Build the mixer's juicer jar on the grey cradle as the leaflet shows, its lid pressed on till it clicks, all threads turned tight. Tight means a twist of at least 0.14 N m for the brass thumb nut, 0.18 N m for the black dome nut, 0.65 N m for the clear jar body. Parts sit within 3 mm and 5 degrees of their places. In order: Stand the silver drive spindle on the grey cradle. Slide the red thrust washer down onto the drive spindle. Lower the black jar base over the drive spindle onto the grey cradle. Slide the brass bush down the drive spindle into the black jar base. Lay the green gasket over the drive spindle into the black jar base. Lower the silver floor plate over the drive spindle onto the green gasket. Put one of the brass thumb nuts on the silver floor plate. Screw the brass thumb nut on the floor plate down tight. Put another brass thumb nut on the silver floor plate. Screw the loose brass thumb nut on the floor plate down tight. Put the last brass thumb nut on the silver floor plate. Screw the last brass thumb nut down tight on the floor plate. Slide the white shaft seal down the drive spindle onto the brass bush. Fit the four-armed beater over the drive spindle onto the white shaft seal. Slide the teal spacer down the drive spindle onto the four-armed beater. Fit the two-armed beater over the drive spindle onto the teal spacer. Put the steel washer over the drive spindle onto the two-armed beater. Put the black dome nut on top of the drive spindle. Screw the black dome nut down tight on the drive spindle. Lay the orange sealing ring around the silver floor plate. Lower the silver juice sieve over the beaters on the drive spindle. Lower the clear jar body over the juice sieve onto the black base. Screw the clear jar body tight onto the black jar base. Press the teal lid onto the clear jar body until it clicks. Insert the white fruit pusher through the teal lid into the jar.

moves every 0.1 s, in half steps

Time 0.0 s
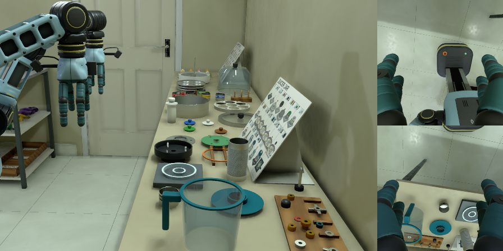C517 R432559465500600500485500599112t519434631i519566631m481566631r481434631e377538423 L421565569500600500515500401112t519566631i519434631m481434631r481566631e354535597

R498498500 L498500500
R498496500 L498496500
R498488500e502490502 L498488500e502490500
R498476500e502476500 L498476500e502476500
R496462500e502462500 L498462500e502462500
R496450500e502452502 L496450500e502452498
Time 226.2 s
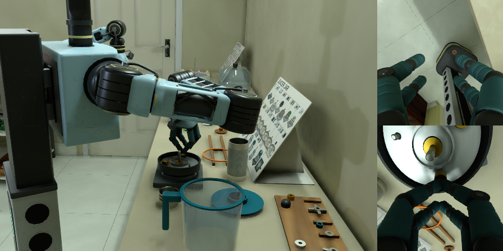C517 R499606533506599513407500538000t519496631i519507631m481504631r481494631e528555457 L432574613500600500584500446042t518529631i519471631m481471631r481529631e362549607

R478498499500350500500
R478498497500342500500
R479498493500340500500t500510495m500484491
R480500488502340500500
R483500484502342500500t500507496i500489494m500488493r500512494
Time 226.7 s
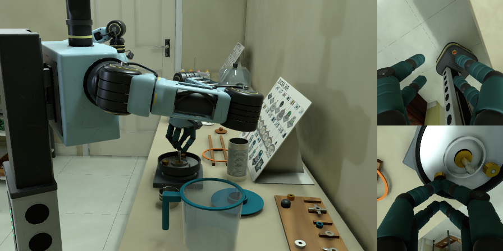C517 R494606532491599511424500435000t518496631i519507631m481504631r481494631e529553456 L432574613500600500584500446042t518529631i519471631m481471631r481529631e362549607

R486500481502342500500t500502499i500496498m500496498r500504498
R490500479500348500500
R493506484500390500500t500502499i500496498r500504498
R496512491500446500500
R502512500500524500500t500502499i500496498r500504498
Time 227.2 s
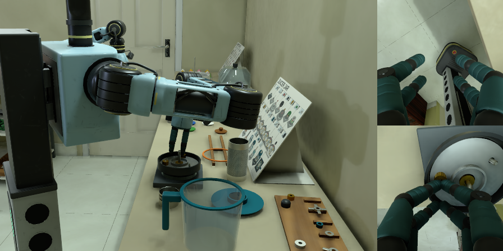C517 R492607530486599501492500400000t518496631i519508631m481505631r481493631e529552458 L432574613500600500584500446042t518529631i519471631m481471631r481529631e362549607

R504508509500590500500e500504492
R508508512500632500500t500505497i500490496m500490495r500510495e501504486
R512508513502652502500t501510495i500484492m500484491r500516491
R516506512502660502500
R518506510502662502500r500516492
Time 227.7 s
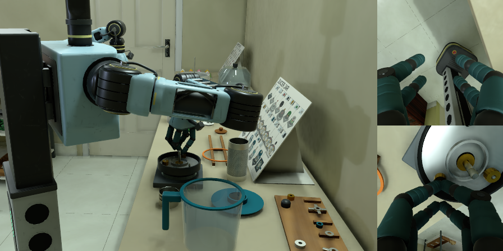C517 R495607533492599512416500445000t518496630i519507630m481504631r481494630e529553456 L432574613500600500584500446042t518529631i519471631m481471631r481529631e362549607

R520506504502662500500m500484492
R520506500502662500500
R521506496502662500500t501510496i500484493m500483492r500516492
R520504492502654500500e496516511
R512498492502614500500e497506512
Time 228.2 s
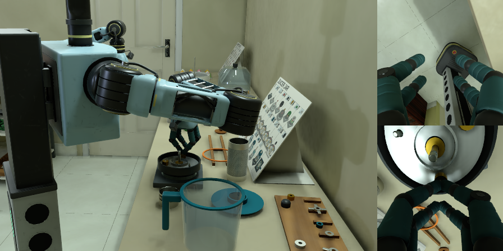C517 R499607533507599512413500549000t518496630i519507630m481504631r481493631e528555457 L432574613500600500584500446042t518529631i519471631m481471631r481529631e362549607

R505494495502558500500
R494492499502480500500
R487492503502412500500
R481496502502368500500
R480498500500350500500
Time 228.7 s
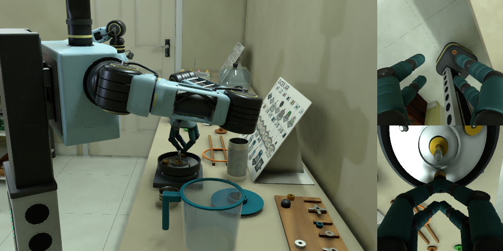C517 R498607533502599514402500517000t519496631i519507631m481504631r481493631e528554456 L432574613500600500584500446042t518529631i519471631m481471631r481529631e362549607

R478500495500344500500m500484491
R479498493502342500500
R482498488502340500500
R483498484502340500500t500507496i500488494m500488493r500513494
R486500481502340500500t500502499i500496498m500496498r500505498
